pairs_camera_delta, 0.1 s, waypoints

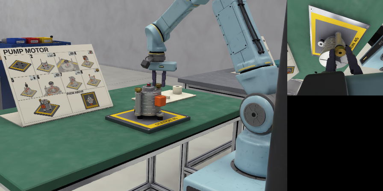R 48 -48 1296, -2 97 22, 96 8 -26, 24. Camera 382, 2 -97 -23

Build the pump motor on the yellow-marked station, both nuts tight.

position x=+2 y=-1 z=+5 rotation rx=-0.2 ry=+27.5 rz=+6.5 grip=-8
